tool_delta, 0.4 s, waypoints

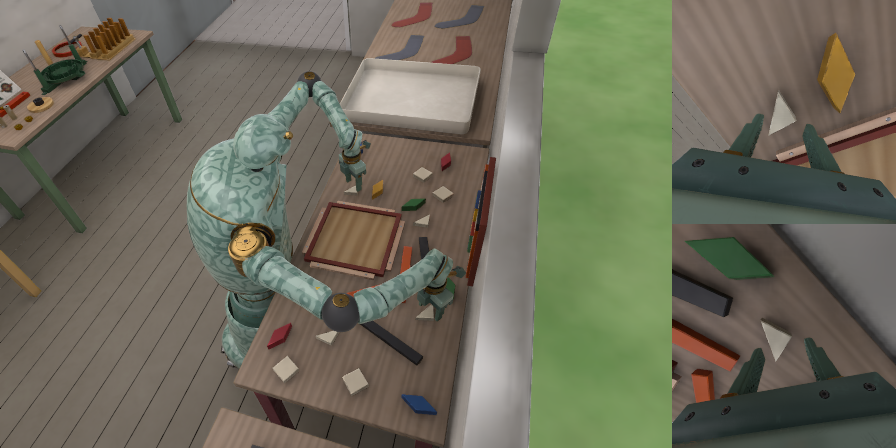R 172 1187 719, -1 100 -1, 60 0 -80, 56. L -40 1190 1288, -1 100 0, 56 0 -83, 56. Base. Camera 1242, -7 74 67, 100 9 0

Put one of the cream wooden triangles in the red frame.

R500500500 L500500529500500501500 B500500500
